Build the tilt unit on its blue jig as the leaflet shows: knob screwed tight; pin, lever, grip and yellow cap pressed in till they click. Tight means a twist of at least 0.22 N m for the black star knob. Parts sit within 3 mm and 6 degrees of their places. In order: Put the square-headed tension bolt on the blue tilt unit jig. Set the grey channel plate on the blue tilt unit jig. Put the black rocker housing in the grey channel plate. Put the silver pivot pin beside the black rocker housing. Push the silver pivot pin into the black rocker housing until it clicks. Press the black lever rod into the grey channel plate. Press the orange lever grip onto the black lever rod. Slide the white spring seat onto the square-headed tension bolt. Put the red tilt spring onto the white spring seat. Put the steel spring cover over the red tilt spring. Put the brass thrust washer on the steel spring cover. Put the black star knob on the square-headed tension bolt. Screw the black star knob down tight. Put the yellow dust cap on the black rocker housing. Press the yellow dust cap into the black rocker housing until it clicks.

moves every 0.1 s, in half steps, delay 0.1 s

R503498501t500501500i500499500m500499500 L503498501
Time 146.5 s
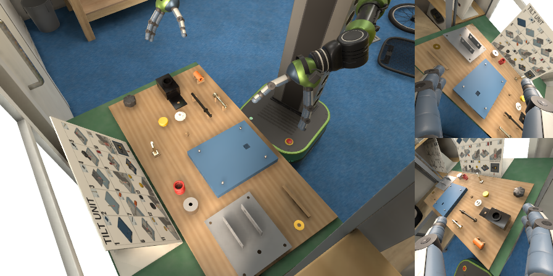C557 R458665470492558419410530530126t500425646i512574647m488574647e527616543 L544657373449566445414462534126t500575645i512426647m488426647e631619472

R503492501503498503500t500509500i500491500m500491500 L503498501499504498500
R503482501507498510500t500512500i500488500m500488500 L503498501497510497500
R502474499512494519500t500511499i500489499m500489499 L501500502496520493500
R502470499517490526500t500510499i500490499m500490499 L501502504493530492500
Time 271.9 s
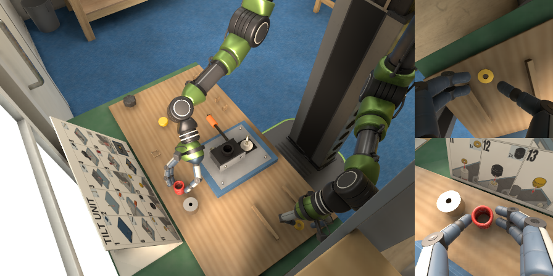C557 R471711345467571438411500546038t500472646i512527646m488527647e529645450 L561713315499600500400499496040t500529630i512472630m488472630e620659392

Rt500505500i500495500m500495500
R501498502500500500500t500499500i500495500m500495500
Rt500499500i500499500m500498500
Rt500506498i500497499m500496499
Rt500513496i500495498m500494498
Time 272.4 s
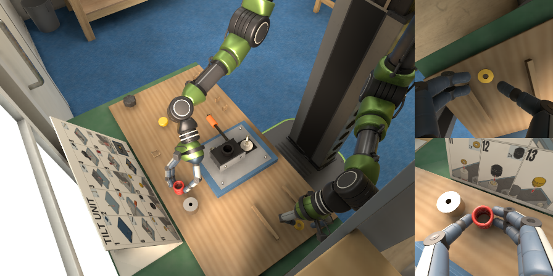C557 R471711345467571438412500547031t500474646i512522647m488522647e529645450 L561713315499600500400499496040t500529630i512472630m488472630e620659392

R501498502501498502500t500516495i500491497m500491497
R501496502t500514496
R501484504t500512496i500490497m500490496
R506470505
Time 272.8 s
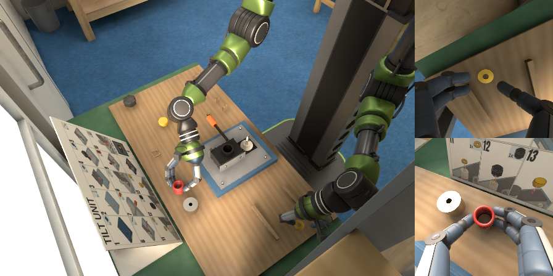C557 R471711345467571438411500546027t500478645i512523646m488522647e529645450 L561713315499600500400499496040t500529630i512472630m488472630e620659392

R519454513m500490497
R534440523
R556428537
R572424549
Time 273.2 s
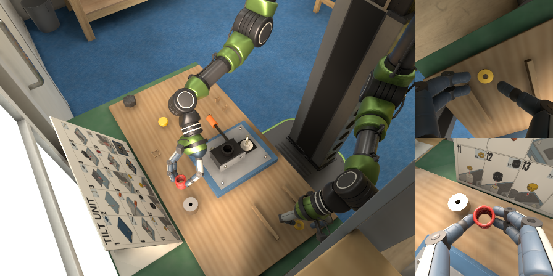C557 R475703348467571438411500546027t500478645i512523646m488522646e533648454 L561713315499600500400499496040t500529630i512472630m488472630e620659392

R584426555
R590432560
R595438562
R598446564
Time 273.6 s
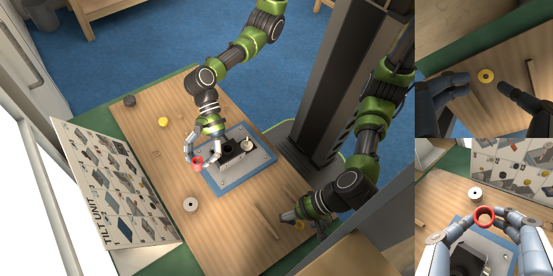C557 R489691357467571438411499546027t500478645i512523646m488522646e545655466 L561713315499600500400499496040t500529630i512472630m488472630e620659392

R600454565
R603462568
R606472570
R606482570
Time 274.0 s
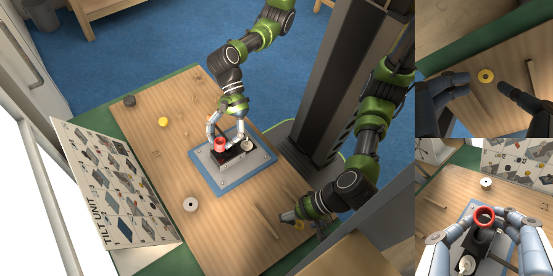C557 R507683369467571438411499546027t500478645i512523646m488522646e557659480 L561713315499600500400499496040t500529630i512472630m488472630e620659392

R599498563
R587510559
R564520543
R541524529
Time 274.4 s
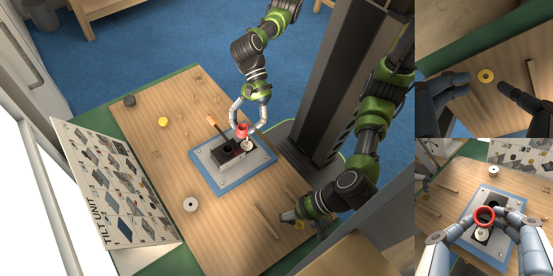C557 R523683380467571438411499546027t500478645i512523646m488522646e567658495 L561713315499600500400499496040t500529630i512472630m488472630e620659392

R521518514
hold
R503502501
hold
